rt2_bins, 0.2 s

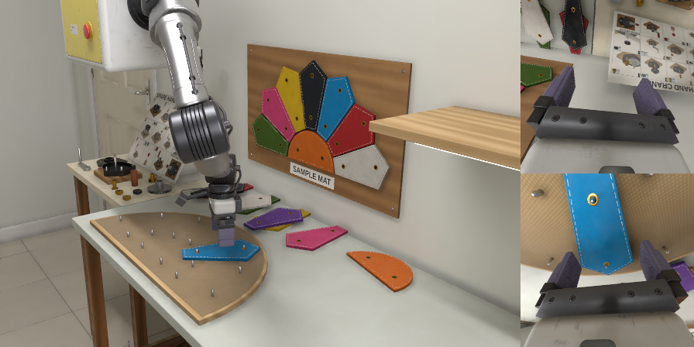R 124 -297 65, 1 0 -100, 39 92 0, 94. L 346 254 377, 0 0 -100, 0 100 0, 94. Base. Camera -551 -1387 639, 56 77 -31, 81 -59 0

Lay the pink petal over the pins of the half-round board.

0 169 120 131 128 126 142 0 128 128 128 128 128 128 0 128 128 128
